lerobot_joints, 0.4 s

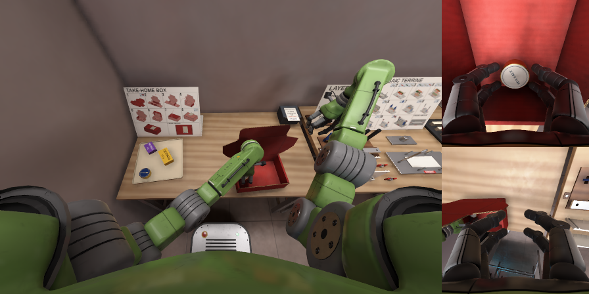R joints 31 20 80 11 79 -159 128, 522 -418 270, -1 18 -98, 8 -98 -18, 30, tips 18 -23 147, 18 23 147, -18 23 147, -18 -23 147. L joints -45 -4 56 43 38 -116 90, 402 -124 30, 0 0 -100, -99 -10 0, 53, tips 18 34 146, 18 -34 147, -18 -34 146, -18 34 147. Torso joints 749. Base. Head 0 57. Camera 103 -2 782, 54 0 -84, 0 -100 0
{"right_j1.pos": 30.6, "right_j2.pos": 20.4, "right_j3.pos": 79.6, "right_j4.pos": 11.4, "right_j5.pos": 79.3, "right_j6.pos": -159.4, "right_j7.pos": 128.5, "right_grip.pos": 24, "right_thumb_x.pos": 18.2, "right_thumb_y.pos": -23.0, "right_thumb_z.pos": 147.1, "right_index_x.pos": 18.4, "right_index_y.pos": 23.0, "right_index_z.pos": 146.6, "right_middle_x.pos": -18.4, "right_middle_y.pos": 22.8, "right_middle_z.pos": 146.5, "right_ring_x.pos": -18.4, "right_ring_y.pos": -23.0, "right_ring_z.pos": 146.7, "left_j1.pos": -45.1, "left_j2.pos": -3.8, "left_j3.pos": 56.0, "left_j4.pos": 42.6, "left_j5.pos": 38.5, "left_j6.pos": -116.0, "left_j7.pos": 89.7, "left_grip.pos": 42, "left_thumb_x.pos": 18.3, "left_thumb_y.pos": 34.4, "left_thumb_z.pos": 146.3, "left_index_x.pos": 18.4, "left_index_y.pos": -34.5, "left_index_z.pos": 146.7, "left_middle_x.pos": -18.4, "left_middle_y.pos": -34.1, "left_middle_z.pos": 146.3, "left_ring_x.pos": -18.4, "left_ring_y.pos": 34.2, "left_ring_z.pos": 146.7, "t1.pos": 748.8, "forward.pos": 0.0, "left.pos": 0.0, "turn_left.pos": 0.0, "pan.pos": 0.1, "tilt.pos": 57.4}

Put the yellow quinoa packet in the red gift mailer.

{"right_j1.pos": 30.7, "right_j2.pos": 19.8, "right_j3.pos": 79.1, "right_j4.pos": 12.5, "right_j5.pos": 79.0, "right_j6.pos": -159.1, "right_j7.pos": 128.1, "right_grip.pos": 24, "right_thumb_x.pos": 18.2, "right_thumb_y.pos": -23.0, "right_thumb_z.pos": 147.1, "right_index_x.pos": 18.4, "right_index_y.pos": 22.8, "right_index_z.pos": 146.8, "right_middle_x.pos": -18.4, "right_middle_y.pos": 22.6, "right_middle_z.pos": 147.0, "right_ring_x.pos": -18.4, "right_ring_y.pos": -23.2, "right_ring_z.pos": 147.1, "left_j1.pos": -45.1, "left_j2.pos": -5.6, "left_j3.pos": 63.4, "left_j4.pos": 45.8, "left_j5.pos": 46.6, "left_j6.pos": -129.7, "left_j7.pos": 97.9, "left_grip.pos": 42, "left_thumb_x.pos": 18.3, "left_thumb_y.pos": 34.7, "left_thumb_z.pos": 146.3, "left_index_x.pos": 18.4, "left_index_y.pos": -34.6, "left_index_z.pos": 146.7, "left_middle_x.pos": -18.4, "left_middle_y.pos": -34.5, "left_middle_z.pos": 146.4, "left_ring_x.pos": -18.4, "left_ring_y.pos": 34.7, "left_ring_z.pos": 146.7, "t1.pos": 753.2, "forward.pos": 0.1, "left.pos": 0.1, "turn_left.pos": 0.0, "pan.pos": 0.1, "tilt.pos": 57.4}
